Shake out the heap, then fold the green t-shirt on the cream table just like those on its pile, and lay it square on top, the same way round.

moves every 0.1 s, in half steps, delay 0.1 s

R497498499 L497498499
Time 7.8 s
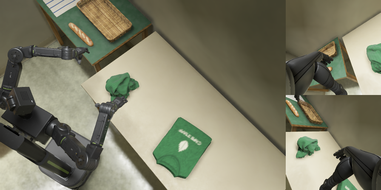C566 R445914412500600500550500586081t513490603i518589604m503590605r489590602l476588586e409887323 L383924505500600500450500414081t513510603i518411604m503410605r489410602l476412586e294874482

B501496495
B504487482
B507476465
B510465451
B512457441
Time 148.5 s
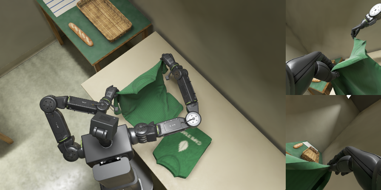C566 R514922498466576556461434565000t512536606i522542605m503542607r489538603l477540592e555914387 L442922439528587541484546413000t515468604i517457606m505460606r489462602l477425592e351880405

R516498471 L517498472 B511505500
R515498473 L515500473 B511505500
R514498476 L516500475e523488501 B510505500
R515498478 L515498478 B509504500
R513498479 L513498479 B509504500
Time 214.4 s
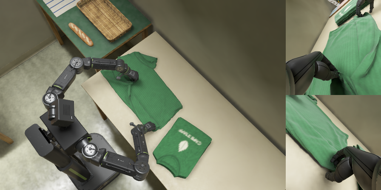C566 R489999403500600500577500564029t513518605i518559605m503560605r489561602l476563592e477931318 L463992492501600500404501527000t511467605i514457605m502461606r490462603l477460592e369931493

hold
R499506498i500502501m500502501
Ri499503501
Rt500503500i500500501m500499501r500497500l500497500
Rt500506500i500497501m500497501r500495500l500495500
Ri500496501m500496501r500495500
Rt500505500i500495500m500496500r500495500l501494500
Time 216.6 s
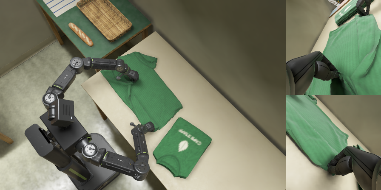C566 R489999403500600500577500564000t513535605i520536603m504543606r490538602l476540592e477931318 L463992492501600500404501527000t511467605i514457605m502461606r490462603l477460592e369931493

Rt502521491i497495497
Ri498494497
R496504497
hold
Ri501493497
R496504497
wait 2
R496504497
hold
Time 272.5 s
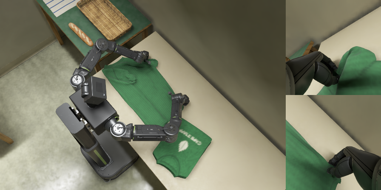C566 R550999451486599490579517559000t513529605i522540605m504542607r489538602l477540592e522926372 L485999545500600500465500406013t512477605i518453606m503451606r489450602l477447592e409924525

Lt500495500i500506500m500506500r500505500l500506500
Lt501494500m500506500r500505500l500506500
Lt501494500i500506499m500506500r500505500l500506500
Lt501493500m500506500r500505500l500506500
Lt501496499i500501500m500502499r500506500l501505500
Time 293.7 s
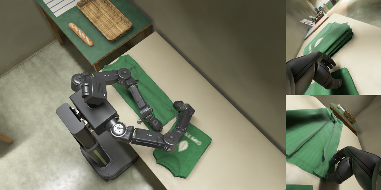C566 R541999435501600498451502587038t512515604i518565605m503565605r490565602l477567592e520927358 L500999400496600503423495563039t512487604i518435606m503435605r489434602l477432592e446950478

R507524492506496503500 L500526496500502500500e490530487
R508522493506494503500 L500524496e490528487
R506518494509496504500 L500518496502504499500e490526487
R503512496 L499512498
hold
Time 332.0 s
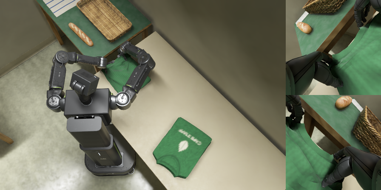C566 R440999551516597480440525576061t513507607i518578607m503584606r489581602l477581589e488919489 L405999523512597478547475416053t512488607i517426607m503419605r489421602l477421590e347915496

R497494499493502495500t500505500i500497500m500498500 L497494504493498495500t501500499i500502500m500502500
R497496499491502491500t500503499i500497499m500498499r500498500l500499501 L497496502490498494500t501496499r500502500
R499496498491502491500m500498499 L498498501489498492500t500494499i500505500m500504500r500503500l500503501
R502496495491500491500t500502499i500499500m500498500r500498500l500498501 L501498497489498492500t500493499i500506499m500505500r500504500l500504501
R503498494491500491500t500503498i500497499m500496500r500496500l500497501 L503498494489498492500t500490498i500508499m500507500r500506500l500506501
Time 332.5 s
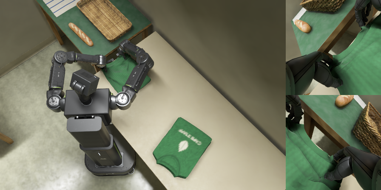C566 R440999551520595474442533575047t513516606i518572607m503580605r489579602l477580590e485919491 L405999523516595472547468418047t513486606i517430606m503423605r490425602l477424591e345916496

R505498493491500491500t500509497i500488498m500487499r500491500l500492502 L503498494490498494500t500491497i500509498m500510499r500510500l500509501
R505498493491502491500t500505497i500490498r500490500l499492502 L502498492490498494500t500495498i500507499m500509499r500511500l500508500
R507498492489502492500t500499499i500497499m500494499r500494500l499496501 L504500491490498494500t500502500i500502500m500505500r500505500l500505500
R508498493492502493500t499489501i500506500m500501500r500500501l500500501 L504500491490498494500t500511502i500494501m500498501r500497500l500497500
R505500493t499484501i500510500m500504500r500503500l501502500 L503500494t499515501i500490500m500495500r500492500l500493500
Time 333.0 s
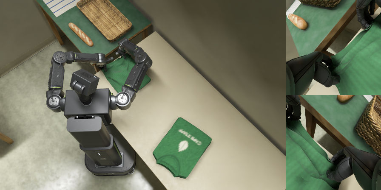C566 R442999550525591467445542572032t513521603i518563605m503569605r489569602l476572592e483919492 L407999522521591465547459422030t513478603i517438605m503434605r490436602l477434592e343918496

R504500495496500497500m500504501r500503500l501502500 Lt499513500m500495500r500493500l501495500
R501498497 L500500496499500498500t500507500l501497500
Ll500498500
hold
R498498497 L497498499
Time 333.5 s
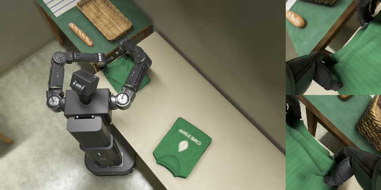C566 R443999549526590465445544571054t512507604i518572605m503573606r489573602l477574592e482919492 L407999521523590463546456423052t513493605i517429605m503428605r489428602l477426592e343918496

hold
Rt500502500i500498500m500497499r500498500l500499500 L499498498t500498500i500502501m500503500r500502500l500502500
R503500496t500506500i500497500m500499499r500494500l500494500 L500500496t500492500i500505501m500502500r500506500l500507500
R503500494499500498500t500503500m500498500r500498500l499500500 L502500495497498499500t501484499i500509500m500504500r500506500
R505502493t500503500r500495500l499497499 L502502492t501478496i500512498m500506499r500505500l500505500
R505502493498500497500t501508500i500495500m500497500r500496500l500496499 L502502492496498497500t501480495i500512498m500508499r500506500l500505500
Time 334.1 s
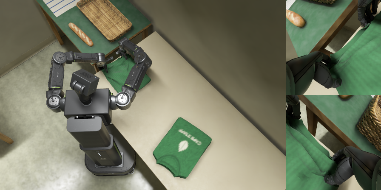C566 R443999549527590464446545571047t512510604i518570605m503571605r489569602l477571592e483919492 L407999521523589462547455424031t513478604i517438605m503433605r489434602l477433592e343918496

R507502492t500504500i500495500m500496500l500498499 L502502492t501488497i500510499m500508499r500508500l500508500
R505502493496500497500t500504500i500495500m500495500r500496500l500496500 L502500492t500496500m500506500r500508500l500508500
R505500493i500496500m500495500 L502502492497500499500t500502501i500503500m500504500r500507500l500506500
R505502493496500497500t500503500i500495500m500495500r500495500l500495500 L502502492496498497500t499503501r500505500l500504500
R505502493t500503500m500495500l500496500 L503502494t499504501i501500500r500502500l500501500
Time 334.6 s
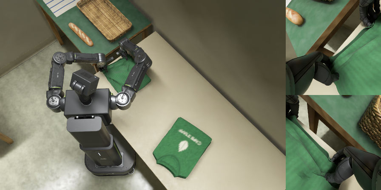C566 R445999547528588462446547570035t513516604i518563605m503564605r489562602l477564592e483919492 L408999519525588460547453425015t514471602i517445604m503441604r489445602l477443592e343919496

R505502493498500497500t500504500i500496500m500495500r500495500l500496500 L503502494t499505502i500500501m500501501r500502500l500503500
R505500493i500496500m500495500r500495500l500495500 L502502492499500498500t499501502i500502501m500503501r500505500l500506500
R505500493t500504500i500496500m500495500r500495500l500495500 L502502492
R505500493t500504500i500496500m500495500r500495500l500495500 L502502492499498498500t500497500i500505500m500505500r500505500l500506500
R505502493t500504500i500496500m500495500r500495500l500495500 L502502492t500495500i500506500m500505500r500506500l500506500e508500502
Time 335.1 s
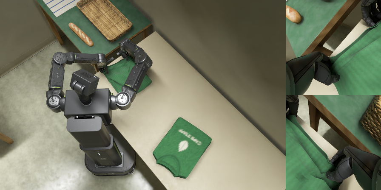C566 R446999546530587462447548570023t513521604i518557605m503557605r489555602l477557592e484919491 L409999518526588459547452426016t513475605i517447606m503445605r489450602l476449592e343920496

R505502493t500504500i500496500m500495500r500495500l500495500 L502502492500498500500t500495500i500506500m500505500l500506500
R505502493t500504500i500496500m500495500r500495500l500494500 L501502493t500494500i500507500m500505500r500506500l501506500
R505502493t500504500i500495500m500495500r500495500l500494500 L502504495t500498499i500508499m500506500r500506499l501506500
R506502494t500505500i500495500m500495500r500495500l501494500 L502504495500498500500i500510499m500506500r500506499l501505499
Rt500505500i500495500m500495500r500495500l501494500 Li500510498m500506500r500506499
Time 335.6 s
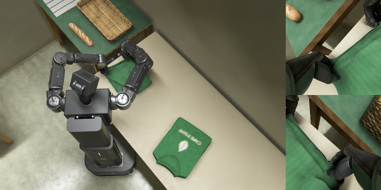C566 R447999545530587462447548570011t513526605i518551605m503549605r489547602l476548592e485920491 L410999517527587459548451427012t513477606i518453607m503452606r489458602l477459592e344920496

Rt499505500i500495500m500495500r500494500l500494500 Li500509497m500507499
Rt499505500i500495500m500494500r500494500l500494500 Li499504499m500507499
Rt500506500i500494500m500494500r500494500 Lm500507499
Rt500508499i500494499m500494499 Lt500488497i499505498m500502498
Rt500509499i500492498m500494499 Lt501479495i499510496m501504497
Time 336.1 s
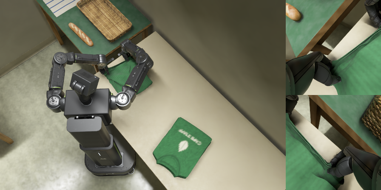C566 R448999545530587462447548570003t513529606i518545606m503543607r489539603l477541592e485920491 L410999517527587459548451427010t513479605i518456606m503458606r489461602l477460591e344920496

Rt500510497i500494498m501496498 Lt502472491i499514494m501506496
Rt501519493i499490496m501493496 Lt502471490
Rt502528489i498486494m501491495
Rt503529488i498486494m501490495
hold
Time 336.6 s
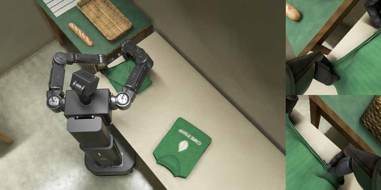C566 R448999545530587462447548570000t512531606i518544606m502543607r489538603l477540592e485920491 L410999517527587459548451427008t512477605i514457605m503457606r489461602l477460591e344920496

hold
Ri501485494
Lm500508496
hold
hold
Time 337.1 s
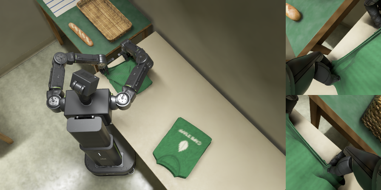C566 R448999545530587462447548570000t513531606i519543606m504543607r489538603l477540592e485920491 L410999517527587459548451427007t512477605i514457606m502457606r489461602l477460591e344920496

Li502514494
hold
hold
hold
R498498497 Lt502471490m502509496
R498494497502500503500 L498496497504500503500
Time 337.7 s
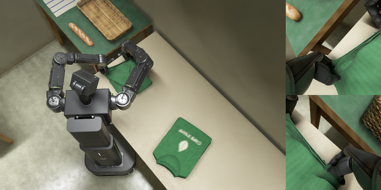C566 R448999545530587462447548570000t513531606i520543606m504543607r489538603l477540592e485920491 L410999517527587459548451427007t514477605i522458605m501457606r489461602l477460591e344920496

R500486496505500504500e509488495 L500488496506502503500i494513494e503496501
R500476496507502505500 L500478496508502507500e509482500
R502466495507502505500 L500468496508502507500i494514494e509474500
R502460495507502505500 L500460496508500507500e506470499
R502456495508500507500 L502456492509500504500m503509496e508464498
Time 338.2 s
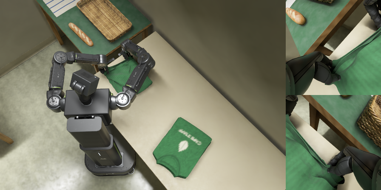C566 R448998545526590466446543572000t513531606i520543606m504543607r489538603l477540592e489916489 L410998516523590464549457424006t514477606i521459605m501458606r489461602l477460591e345915496

R504450491511500508500 L504452491511500508500t501471489e510464497
R505444488513500511500 L505446488515500510500e518454495
R508436486516500512500 L508436486518500511500e526436490
R512430484517500514500 L511430482518500511500e537422484
R513426482517500514500 L513426482518500511500e538420479
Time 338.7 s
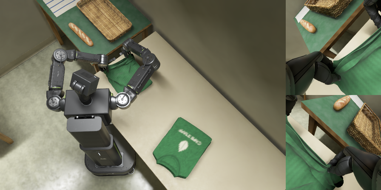C566 R449985543519595476443531576000t513532606i520543606m504543607r489538603l477540592e498909482 L412985515517595474552469420006t514477606i521459605m504458607r489461602l477460591e349903494

R513426482517500514500 L513426482518500513500e530440481
R513430482516500512500 L511432482518500513500e520464487
R511438482516500512500 L511440482518500511500
R508452486516500512500 L508452486518500511500e528466484
R507466487514500513500 L507466487516500512500e538464481
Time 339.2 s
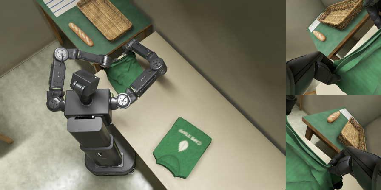C566 R452971540509599488441515579000t513532606i520543606m504543607r489538603l477540592e508906471 L414971512509599488554485417006t514477606i521459605m504458607r489461602l477460591e355892490

R505480493509500509500 L502480492512500509500
hold
hold
hold
hold
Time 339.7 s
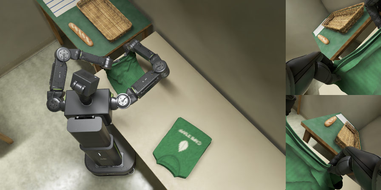C566 R453969540505600493440509580000t513532606i520543606m504543607r489538603l477540592e511906468 L415969511505600493554492416006t514476606i521459605m504458607r489461602l477460591e358889488

hold
hold
R498498497
hold
hold
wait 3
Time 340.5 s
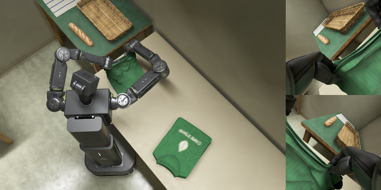C566 R453969539505600492440509580000t513532606i520543606m504543607r489538603l477540592e511906468 L415969511505600493554492416006t514476606i521459605m504458607r489461602l477460591e358889488

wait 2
R500492496504504503500 L499490498503506501500
R503482494507508505500 L500482500506510503500
R509468492509512504500 L503468501509512504500e505476488
R512454489509514504500 L505456502509512504500e505468484
R516442488509514504500 L506442503509514504500e502460478
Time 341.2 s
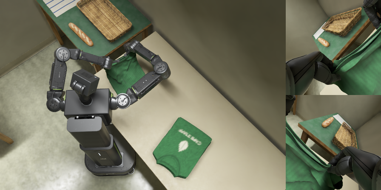C566 R454964539502600497445504584000t513532606i520543606m504543607r489538603l477540592e513905465 L415964512502600497549496413006t514476606i521459605m504458607r489461602l477460591e359885487

R519434485510512506500 L506434506509514504500e501458477
R522428486508512507500 L507428508509514504500e499458473
R522426486507512505500 L507426508509512504500e499458473
R520428487507514505500 L507430508509512504500e499462473
R517432486509514504500 L505432509510512506500e498466476
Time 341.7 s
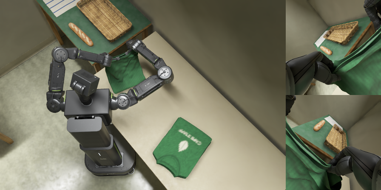C566 R459949536498600504454496589000t513532606i520543606m504543607r489538603l477540592e518903456 L417949514499600504540504408006t514476606i521459605m504458607r489461602l477460591e358875481

R516438487509514504500 L506438510509514504500e494472481
R516442487508516502500 L504440511511516503500
R515444489508518502500 L503444514510518501500
R515444489508518502500 L503444517510518501500
R514444488508518502500 L504444519510518501500
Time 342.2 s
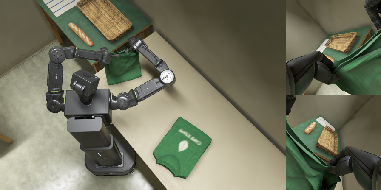C566 R463936534496599511466488593000t513532606i520543606m504543607r489538603l477540592e521903450 L419936518497599511528511405005t515476606i521459605m504458607r489461602l477460591e355870477

R514444488508518502500 L504446519510518501500e487482484
R512446489508518502500 L502446520510518501500e493474474
R510448490508518502500e501488486 L502448520508520502500e496468468
R508452489508518502500 L501452518508518502500e498468467
R506454490508516502500 L502454515510518501500e494476476
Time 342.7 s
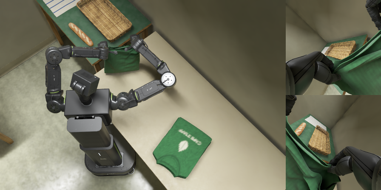C566 R466925532496598518479482596000t512532606i520543606m504543607r489538603l477540592e522901447 L420925523498598518514518403005t515476606i521459605m504458607r489462602l477460591e353864471

R506458490507514501500 L500458516510516501500e490486487
R504458491506514499500 L500458516507514501500e488494495
R504460491504512500500 L500460516504512500500e487496498
R502460492504512500500 L501460513504512500500
R502462492504512500500 L501464513504512500500
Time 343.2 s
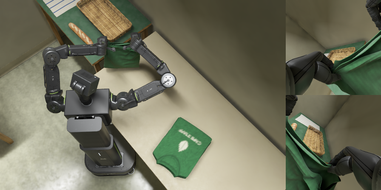C566 R467916531497597522490477597000t512532606i520543606m504543607r489538603l477540592e521899446 L420916527499597523504523403005t515476606i521458605m504458607r489462602l477460591e351862469

R502466492504512500500 L500468512504512500500
R501474493504512500500 L499474507504512500500
R500482496504510500500 L498482505506510499500
L498488501
L497494499502504499500
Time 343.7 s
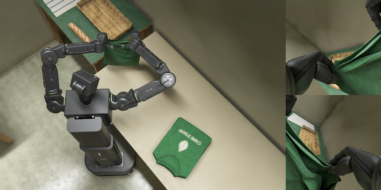C566 R468911530499597526497474597000t512532605i520543606m504543607r489538603l477540592e521897446 L421911529501597526496526404005t515476606i521458605m504458607r489462602l477460591e348861469

hold
R498498497
hold
hold
hold
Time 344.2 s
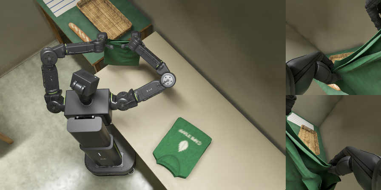C566 R468911530499597526497474597000t512532605i520543606m504543607r489538603l477540592e521897446 L421911529501597526495526404005t515476606i521458605m504458607r489462602l477460591e348862469

L498498497
hold
hold
hold
hold
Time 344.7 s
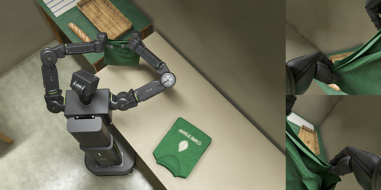C566 R468911530499597526497474597000t512532605i520543606m504543607r489538603l477540592e521897446 L421911529501597526495526404005t515476606i521458605m504458607r489462602l477460591e348862469

hold
hold
B499500499
B496497497
B490494492
B483490487
